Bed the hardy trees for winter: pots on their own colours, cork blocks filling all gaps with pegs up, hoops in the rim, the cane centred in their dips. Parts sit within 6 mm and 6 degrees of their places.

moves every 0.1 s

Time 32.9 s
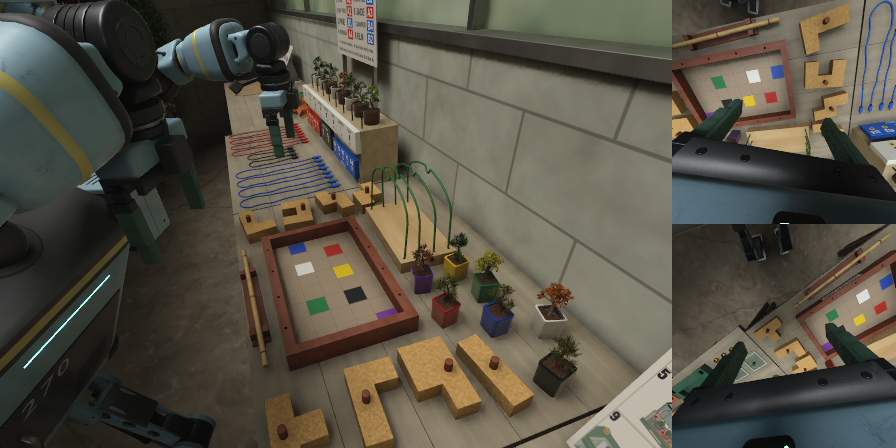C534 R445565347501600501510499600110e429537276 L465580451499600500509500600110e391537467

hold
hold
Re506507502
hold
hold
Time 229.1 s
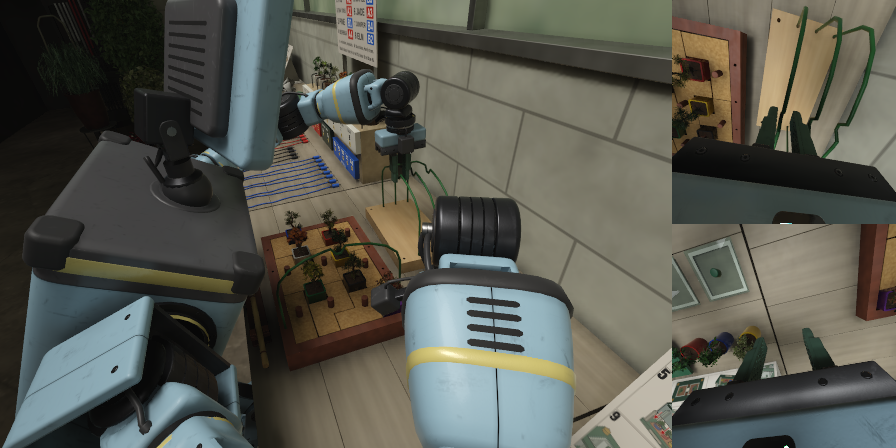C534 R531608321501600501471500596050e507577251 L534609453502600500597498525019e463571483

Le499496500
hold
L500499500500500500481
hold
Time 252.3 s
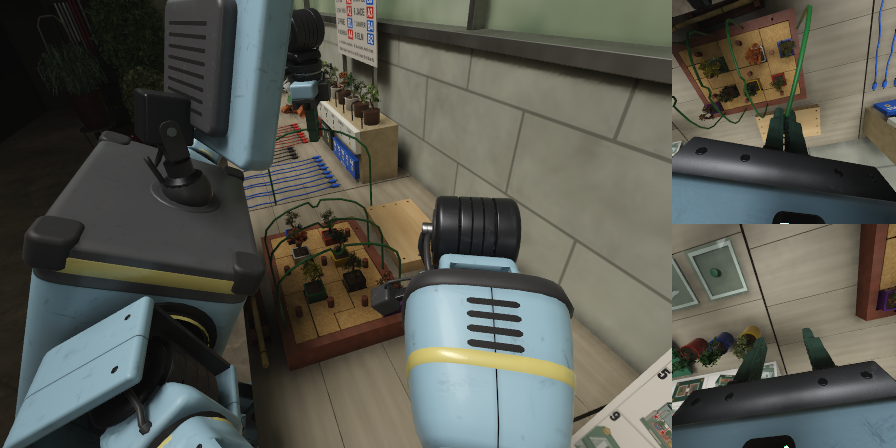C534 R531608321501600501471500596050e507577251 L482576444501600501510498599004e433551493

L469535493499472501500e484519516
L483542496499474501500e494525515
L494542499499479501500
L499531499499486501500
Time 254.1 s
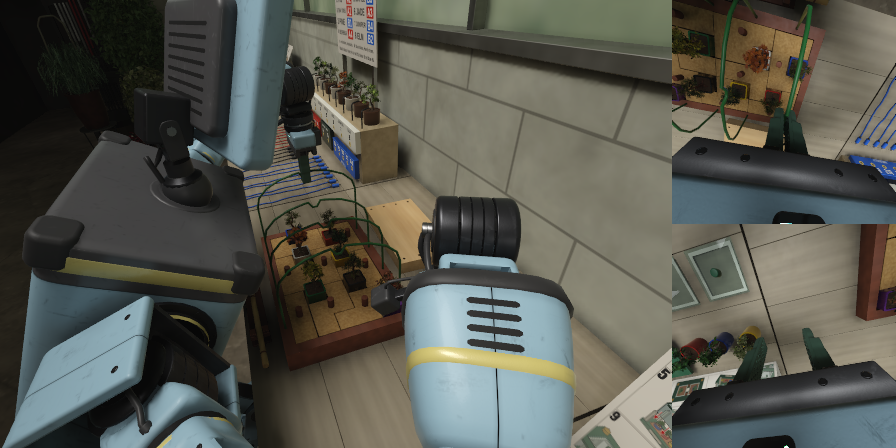C534 R531608321501600501471500596050e507577251 L475600443499600501471499596004e428563501

L500505500
L500505500
L500505500
L500505500
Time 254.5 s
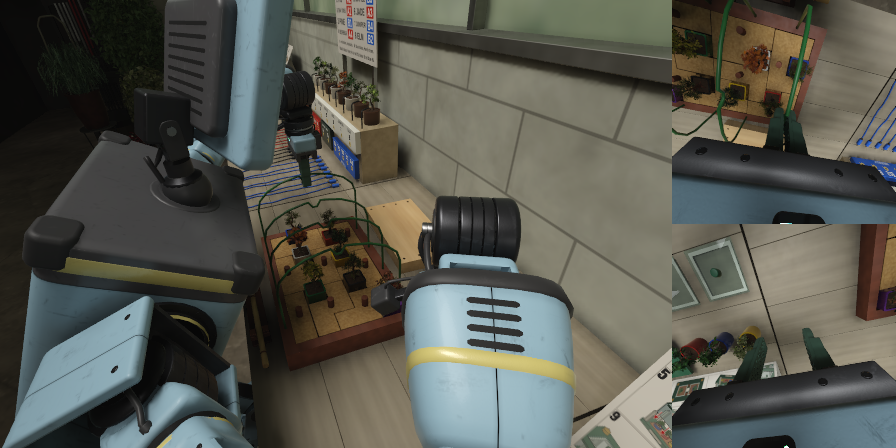C534 R531608321501600501471500596050e507577251 L475602443499600501471499596004e428564501

L500505500
L500505500
L500505500
L500505500
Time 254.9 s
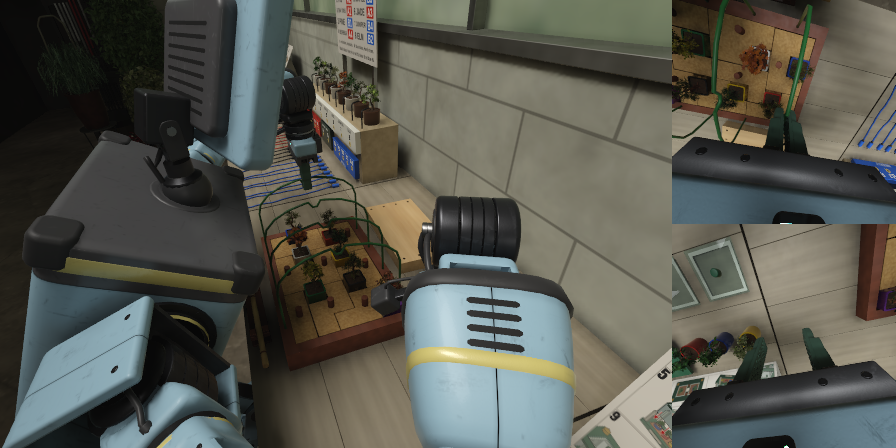C534 R531608321501600501471500596050e507577251 L475604443499600500471499596004e428565502

L500505500
L500506500
L500506500
L500505500
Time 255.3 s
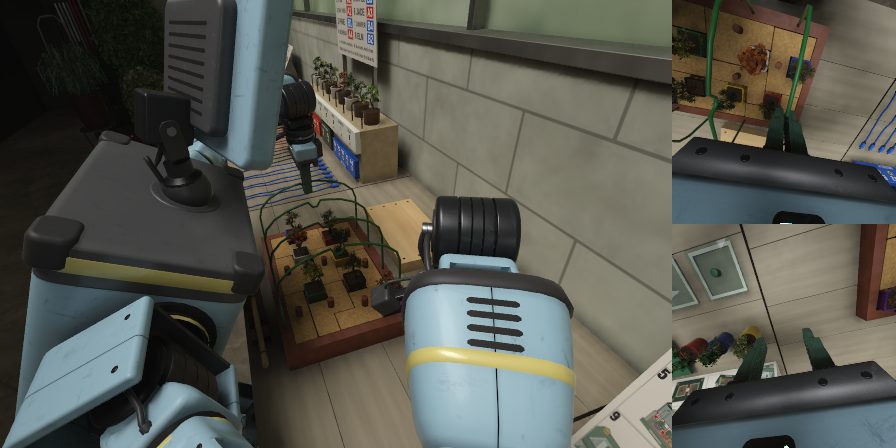C534 R531608321501600501471500596050e507577251 L475607443500600500471499596004e428566502

L500504500
L500503500
hold
L500501500500500500515
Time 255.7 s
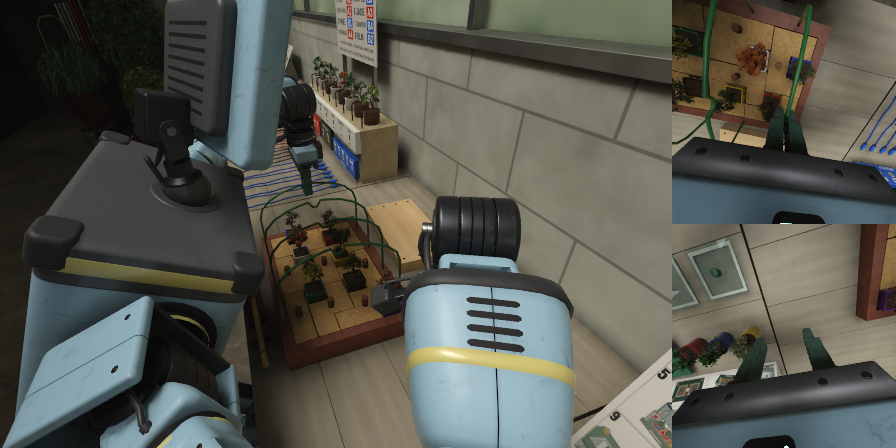C534 R531608321501600501471500596050e507577251 L475608443499600500471499596004e428567502

hold
hold
hold
hold
hold
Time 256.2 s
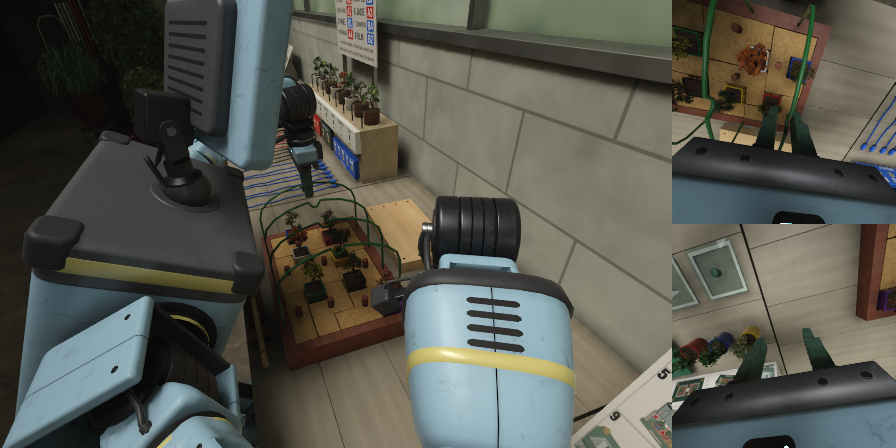C534 R531608321501600501471500596050e507577251 L475608443499600500471499596019e428567502

L500495500
L500489500
L500482500e498489497
L500478500
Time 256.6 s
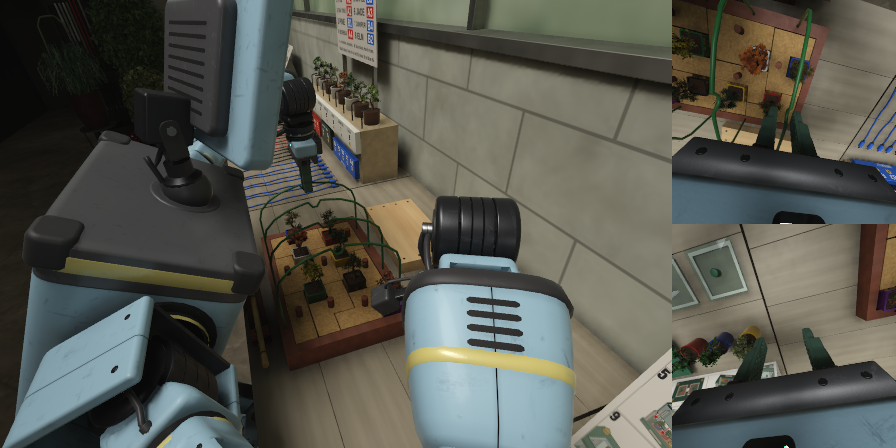C534 R531608321501600501471500596050e507577251 L476603443500600500471499596019e428565502

L499481500
L500487500
L500493500
hold
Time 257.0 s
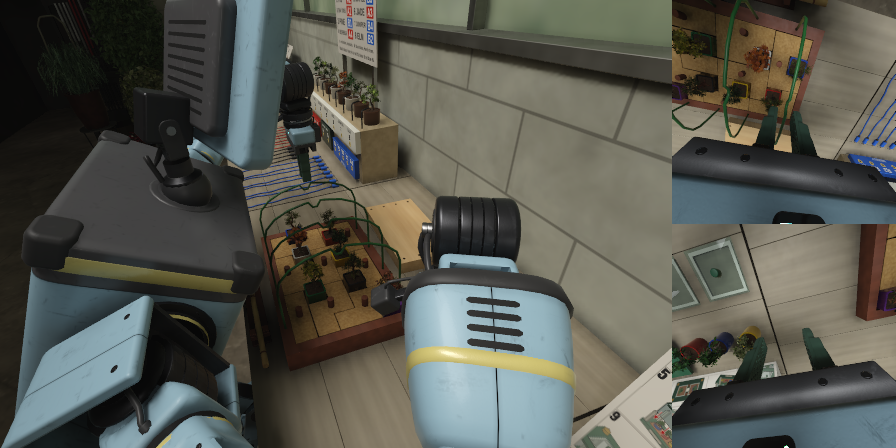C534 R531608321501600500471500596050e507577251 L475597443500600500471499596019e428562501

hold
hold
B496500500
B486502500
B472504500
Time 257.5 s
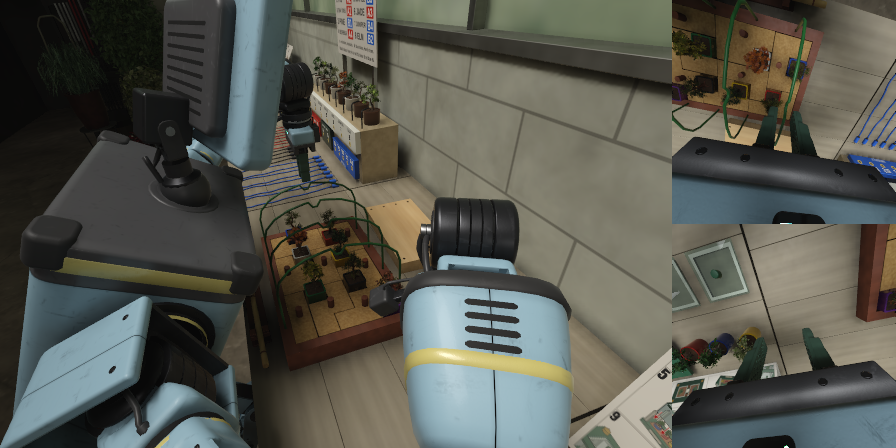C534 R529609321500600500471500596050e505577251 L474598443499600500471499596019e426562500

B458505500
B448506500
B443507500
B442507500
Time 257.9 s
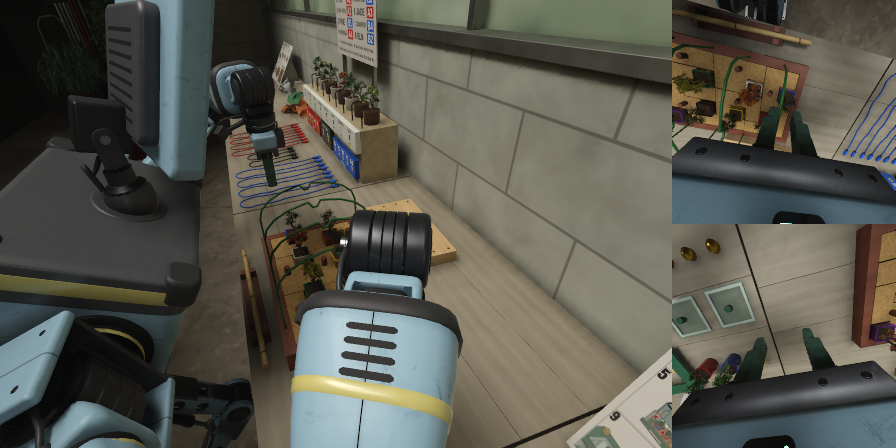C534 R511608317501600501471500596050e484577247 L456597439499600500471499596019e405562496

B445507500
B453506500
B464505500
B477503500
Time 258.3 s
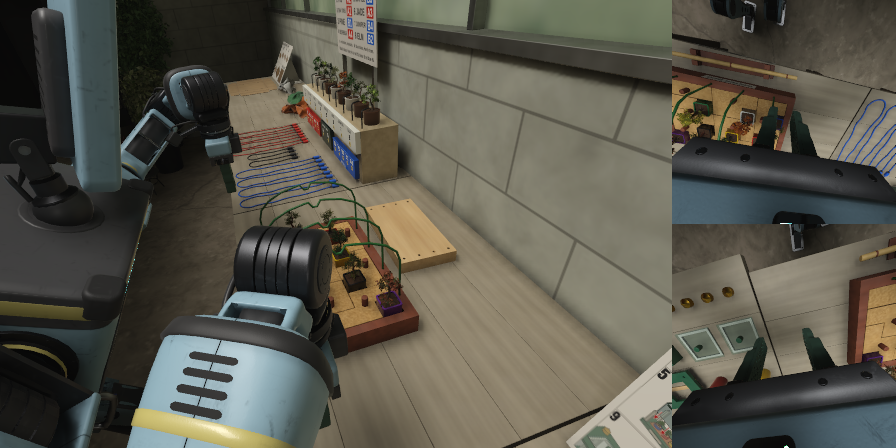C534 R486608312501600501471500596050e463577243 L431597434500600501471499596019e384562492

hold
hold
hold
hold
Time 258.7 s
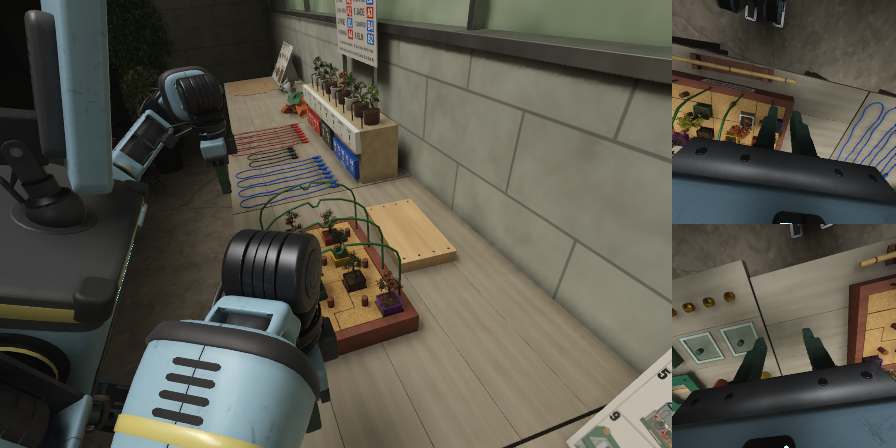C534 R485609312501600501471500596050e461577242 L430597434499600500471499596019e382562492

hold
hold
hold
hold
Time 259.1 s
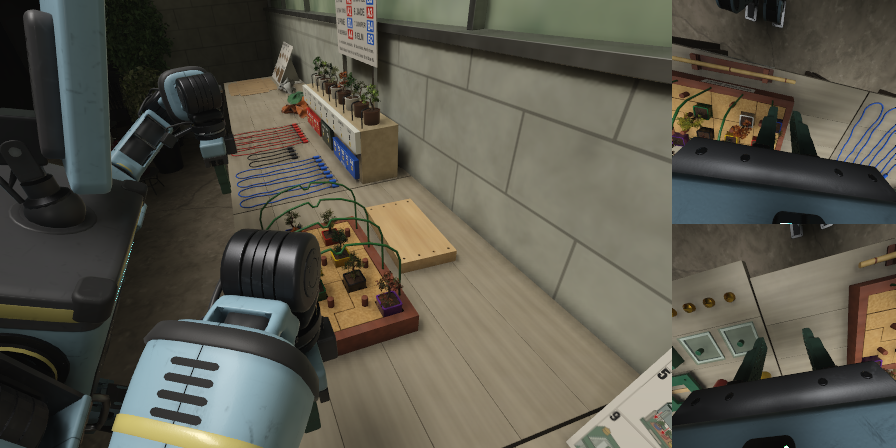C534 R485608312501600501471500596050e461577242 L429597434499600500471499596019e382562492

hold
L500500499500501500506
L500503497501504500500
L501508493501508500500
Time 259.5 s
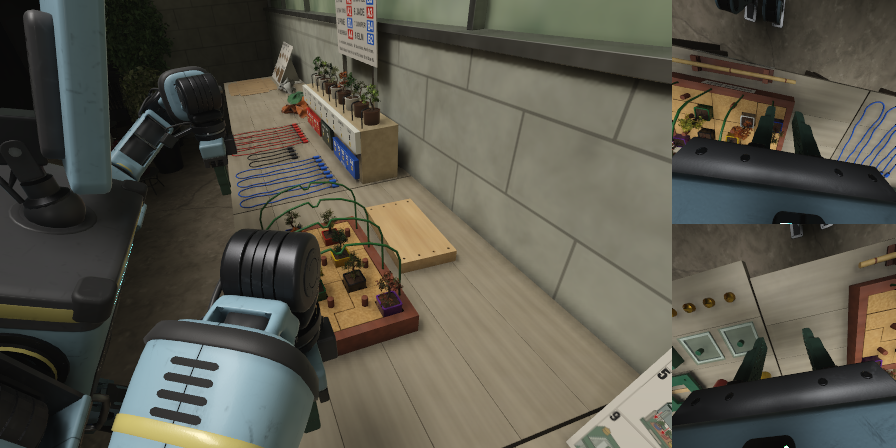C534 R485608312501600501471500596050e461577242 L429597434499600501472499596025e383562491

L503515486502516500500
L505521480503524500500
L507525475504529500500
L508527473505531500500e532501488
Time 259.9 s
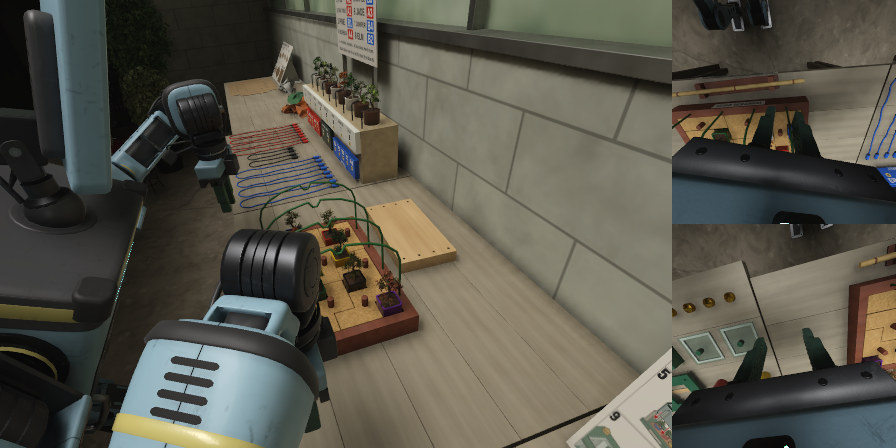C534 R485608312501600500471500596050e461577242 L431605427500600504500496600025e392563488

L508528472505532499500e533501485
L507529472504533498500e532504484
L508529473504533498500
L508528473504532498500
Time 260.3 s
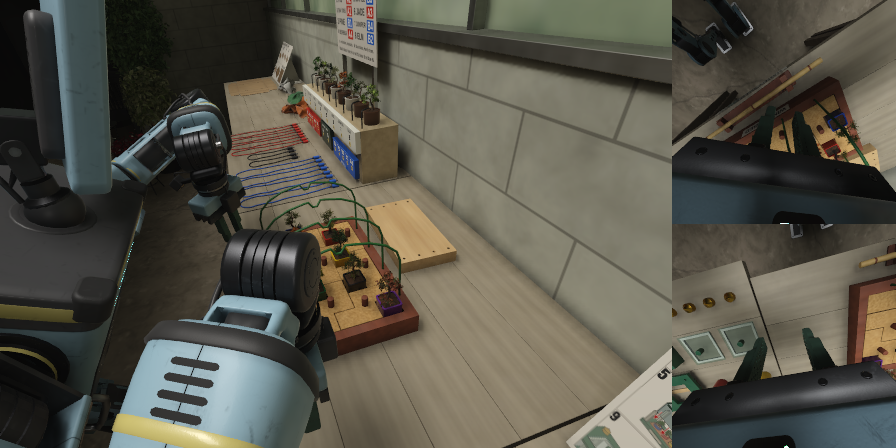C534 R485608312501600500471500596050e461577242 L434619413506599511552487584025e406564481

L508528472503532497500
L509528472502532496500
L508526473502530496500e524510482
L507523476502527497500
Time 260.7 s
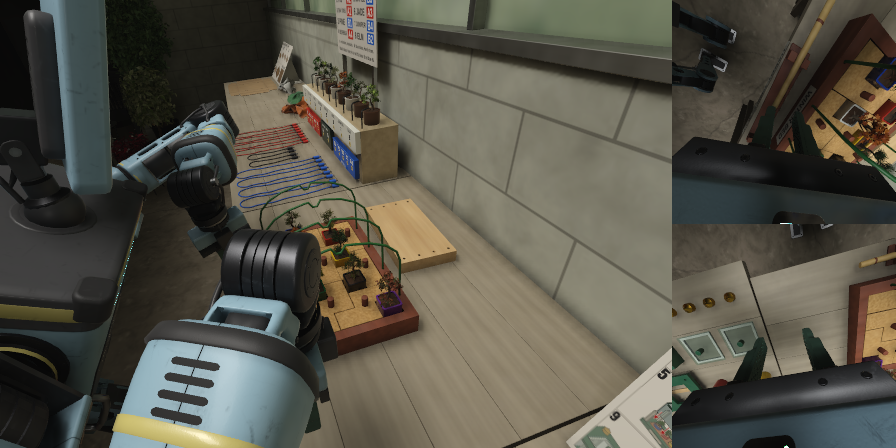C534 R485608312501600500471500596050e461577242 L437629403515598510581482555025e419570472

L505516482501520497500
L503510489500512498500
L501505495
L500501499500501500500
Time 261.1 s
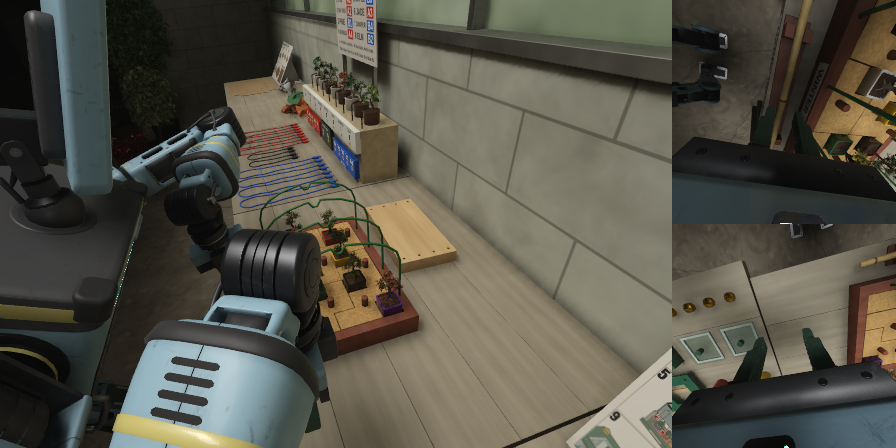C534 R485608312501600500471500596050e461577242 L439636396520598507592479532025e423573469

L500500500
hold
L500501500
L500505500
L501511501
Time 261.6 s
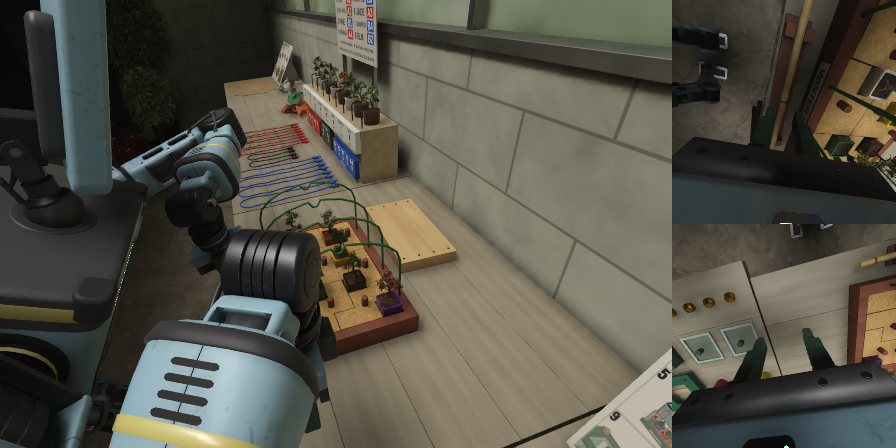C534 R485608312501600501471500596050e461577242 L439637396520598507592479532025e423573469

L503518501
L504523502
L504523502
L504519501
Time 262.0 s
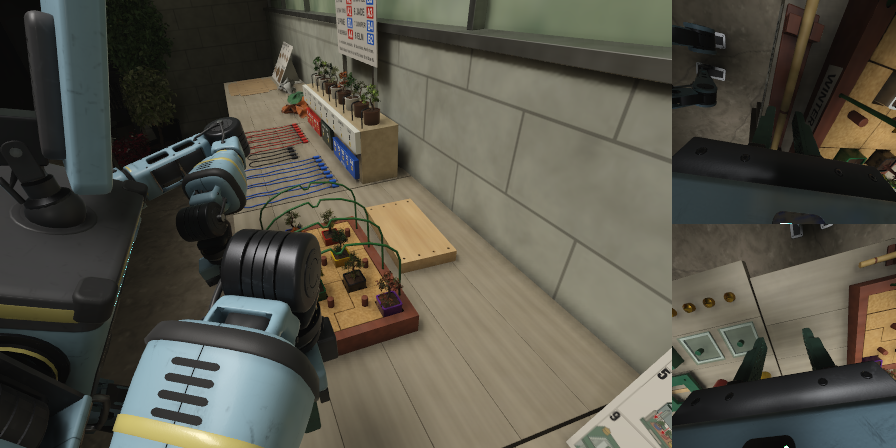C534 R485608312501600501471500596050e461577242 L441647396520598507592479532025e425579469

L503515501
L502511501
L501506501
L500502500
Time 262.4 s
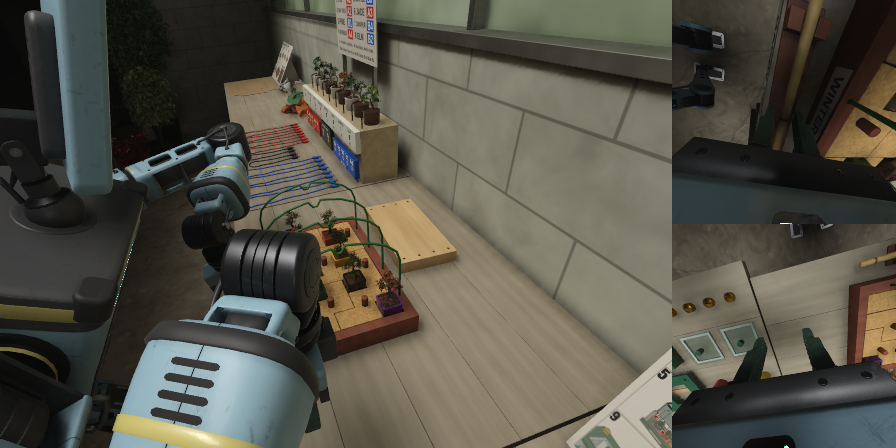C534 R485608312501600501471500596050e461577242 L441651396520598507592479532025e425583469

hold
L500500500500500500475
hold
hold
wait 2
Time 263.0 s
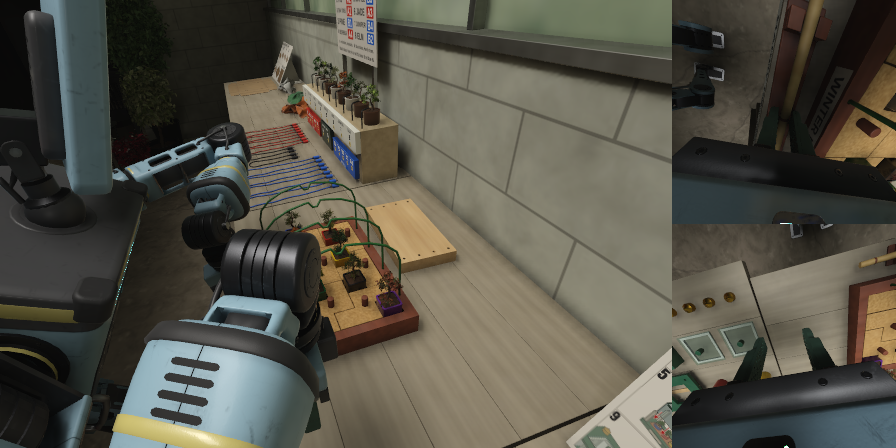C534 R485608312501600501471500596050e461577242 L441651396520598507592479532012e425583469

hold
hold
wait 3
L500493500
L500485500e498488500
